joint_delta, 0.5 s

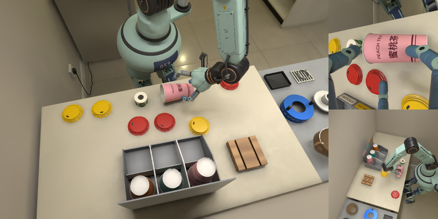R joints 0 28 117 -18 64 -18, 275 -66 120, -56 -28 -78, 66 42 -63, 82, tips 0 -49 147, 42 24 147, -43 25 147. Torso joints 280. Base. Camera 637 -426 823, -39 28 -88, 58 82 0

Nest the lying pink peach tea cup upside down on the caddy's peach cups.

R350589455414596577501t500500500i500501500m500500500 B500500500
